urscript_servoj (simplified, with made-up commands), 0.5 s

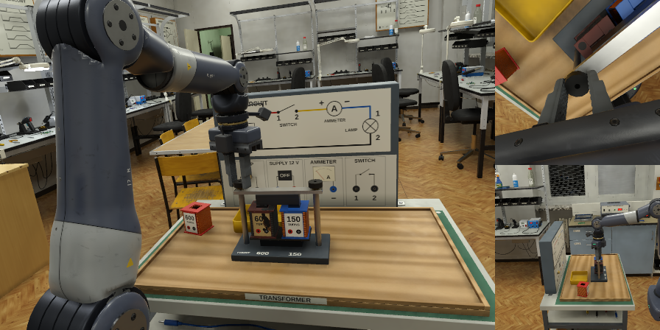R joints 4 20 79 0 80 -167, 485 -27 1039, 0 0 -100, -29 -96 0, 27. Torso joints 440. Camera -216 -352 1294, 88 38 -27, 37 -92 -10
servoj([0.0643, 0.3538, 1.3817, -0.0010, 1.4006, -2.9139])
rq_move(191)
set_torso([0.440])

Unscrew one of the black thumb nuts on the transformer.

servoj([0.0632, 0.3542, 1.3808, -0.0048, 1.4037, -2.2416])
rq_move(157)
